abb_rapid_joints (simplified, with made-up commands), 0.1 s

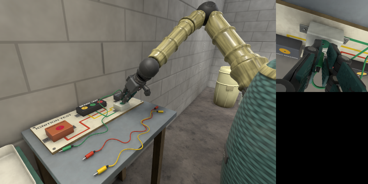R joints 146 39 38 135 -110 -59 107, 663 -187 924, 62 -13 -78, 22 98 1, 12. Torso joints 475. Camera 315 400 1221, 39 -85 -36, -91 -42 2
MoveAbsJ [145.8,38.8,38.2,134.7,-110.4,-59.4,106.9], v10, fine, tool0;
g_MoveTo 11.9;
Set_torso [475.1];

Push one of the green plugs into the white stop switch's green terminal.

MoveAbsJ [145.2,38.6,38.0,134.9,-111.3,-59.4,107.6], v40, fine, tool0;
g_MoveTo 0.0;
